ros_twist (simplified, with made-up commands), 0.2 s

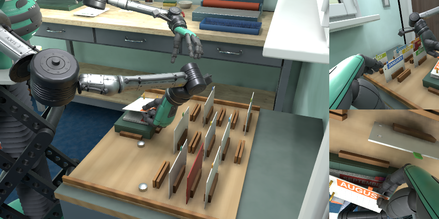R 436 -152 81, -71 65 -26, 7 -31 -95, 0, tips 15 39 124, 24 53 125, 6 53 125, -10 43 56, -22 42 51. L 573 129 137, -14 -61 -78, -55 71 -45, 96, tips 15 12 123, 21 -106 124, 4 -106 125, -13 -107 122, -28 -104 102. Base. Camera 446 -974 580, 5 86 -52, 100 -6 0

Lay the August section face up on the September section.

right_twist: {linear: {x: 0.000, y: 0.000, z: 0.000}, angular: {x: 0.00, y: 0.00, z: 0.00}}
right_gripper: {position: 0.001}
right_thumb: {thumb_x: 0.000, thumb_y: -0.007, thumb_z: 0.001}
right_index: {index_x: 0.002, index_y: 0.008, index_z: 0.001}
right_middle: {middle_x: 0.001, middle_y: 0.009, middle_z: 0.002}
right_ring: {ring_x: 0.000, ring_y: 0.000, ring_z: 0.000}
right_little: {little_x: 0.000, little_y: 0.000, little_z: 0.000}
left_twist: {linear: {x: 0.000, y: 0.000, z: 0.000}, angular: {x: 0.00, y: 0.00, z: 0.00}}
left_gripper: {position: 0.096}
left_thumb: {thumb_x: 0.000, thumb_y: 0.000, thumb_z: 0.000}
left_index: {index_x: 0.000, index_y: 0.000, index_z: 0.000}
left_middle: {middle_x: 0.000, middle_y: 0.000, middle_z: 0.000}
left_ring: {ring_x: 0.000, ring_y: 0.000, ring_z: 0.000}
left_little: {little_x: 0.000, little_y: 0.000, little_z: 0.000}
cmd_vel: {linear: {x: 0.000, y: 0.000}, angular: {z: 0.00}}
